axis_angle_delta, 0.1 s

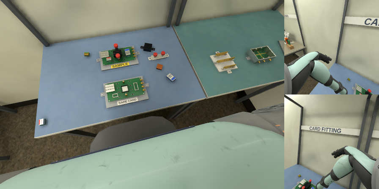R 417 -279 472, 22 70 -68, 93 6 37, 81, tips 13 -10 103, 18 89 104, 3 90 105. L 362 273 491, 55 -49 -68, -60 -79 8, 81, tips 13 10 103, 18 -89 104, 3 -89 105. Base. Head -14 63. Camera 84 -15 610, 37 -11 -92, -24 -97 2

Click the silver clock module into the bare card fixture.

right position: 0.0 0.0 0.0
left position: 0.0 0.0 0.0; gripper: 7.7; index: -0.3 0.0 0.0; middle: 0.0 2.9 -0.8
base: 0.0 0.0 0.0
